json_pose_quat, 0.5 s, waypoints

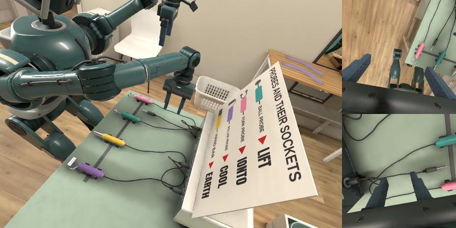R 520 -29 100, -2 -20 -98, -99 12 0, 46. L 404 182 278, 0 0 -100, 0 -100 0, 110. Base. Camera 532 -544 572, -2 71 -70, 96 22 20
{"right": {"position": [0.520, -0.029, 0.100], "rotation": [0.074, 0.660, -0.745, 0.065], "gripper": 0.046}, "left": {"position": [0.404, 0.182, 0.278], "rotation": [0.000, 1.000, 0.000, 0.000], "gripper": 0.110}, "base": [0.000, 0.000, 0.000]}

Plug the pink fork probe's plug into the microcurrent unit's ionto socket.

{"right": {"position": [0.467, -0.009, 0.082], "rotation": [0.095, 0.235, -0.967, 0.025]}}
